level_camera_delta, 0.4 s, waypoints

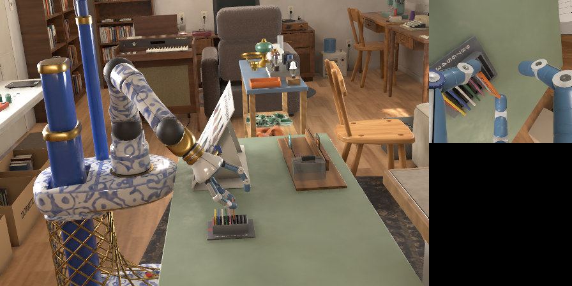R 21 623 1375, 66 74 -10, 39 -45 -80, 55, tips 0 -37 147, 29 17 146, -31 19 147. Base. Camera 721, -2 32 95, 100 6 0

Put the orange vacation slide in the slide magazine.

R500511502503500500497t500501500i500500500m501498499 B500500500
